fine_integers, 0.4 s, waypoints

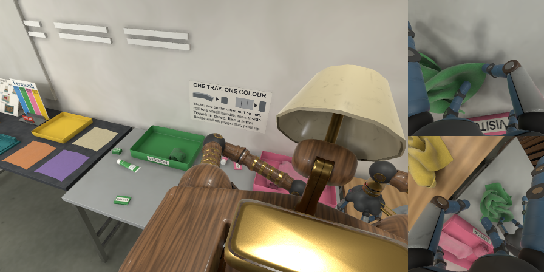R 469 -300 1009, 0 0 -100, 0 100 0, 44, tips 0 -32 179, 143 0 161, 0 31 178, -146 0 157. L 461 -51 827, 0 0 -100, -51 86 0, 44, tips 0 32 179, 146 0 158, 0 -32 179, -146 0 157. Base. Camera -325 87 1908, 75 28 -60, 35 -94 -1
46852,-29987,100941,18,31408,-34,4366,0,-3219,17889,14255,-13,16066,11,3107,17841,-14646,16,15713,46071,-5088,82719,-8239,30305,-25,4390,0,3181,17913,14608,6,15752,-1,-3170,17871,-14605,-17,15746,0,0,0

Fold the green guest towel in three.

46854,-29996,100954,19,31409,52,4393,0,-3261,17880,14706,-13,15630,11,3148,17843,-14681,17,15709,46102,-5163,82502,-8035,30400,7,4410,0,3185,17913,14662,6,15746,-1,-3207,17886,-14614,-17,15736,0,9,0
